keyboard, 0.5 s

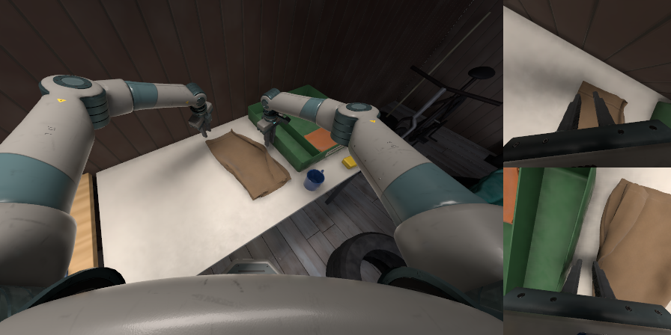R 95 657 630, 5 100 4, -75 6 -65, 26. L -236 615 662, -7 96 25, 40 -20 89, 30. Base. Head 0 54. Camera 728, 0 82 58, 100 0 0

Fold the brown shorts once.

R> d5 r26 s33 k1 j1
